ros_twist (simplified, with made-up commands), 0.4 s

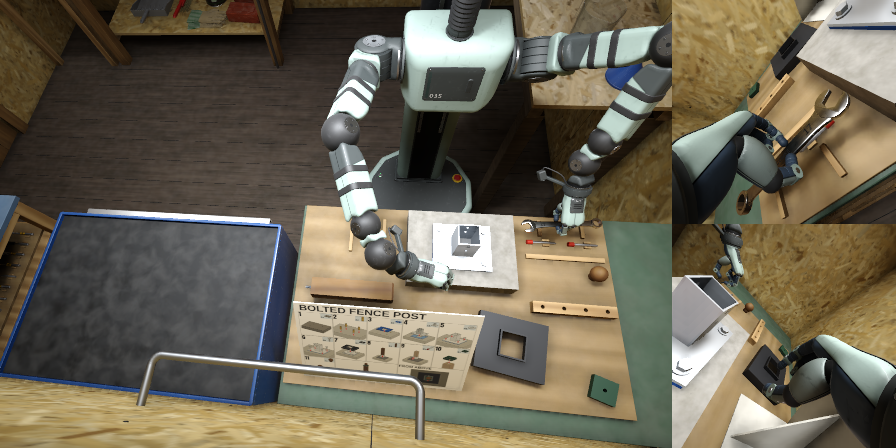R 637 -13 191, 6 33 -94, 15 93 34, 15, tips 13 20 105, 13 59 106, 6 37 62, -8 34 56. L 425 327 81, 1 1 -100, -100 -8 -1, 7, tips 15 -24 91, 15 -50 92, 5 -38 53, -9 -36 47. Base. Camera 889 -161 1136, -38 -12 -92, -10 99 -9

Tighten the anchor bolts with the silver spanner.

right_twist: {linear: {x: 0.001, y: -0.002, z: 0.000}, angular: {x: 0.00, y: 0.00, z: 0.00}}
right_gripper: {position: 0.015}
right_thumb: {thumb_x: 0.000, thumb_y: 0.000, thumb_z: 0.000}
right_index: {index_x: 0.000, index_y: 0.000, index_z: 0.000}
right_middle: {middle_x: 0.000, middle_y: 0.000, middle_z: 0.000}
right_ring: {ring_x: 0.000, ring_y: 0.000, ring_z: 0.000}
left_twist: {linear: {x: 0.097, y: -0.158, z: 0.051}, angular: {x: 0.06, y: 0.01, z: 0.65}}
left_gripper: {position: 0.000}
left_thumb: {thumb_x: 0.000, thumb_y: 0.000, thumb_z: 0.000}
left_index: {index_x: 0.000, index_y: 0.000, index_z: 0.000}
left_middle: {middle_x: 0.000, middle_y: 0.000, middle_z: 0.000}
left_ring: {ring_x: 0.000, ring_y: 0.000, ring_z: 0.000}
cmd_vel: {linear: {x: 0.000, y: 0.000}, angular: {z: 0.000}}
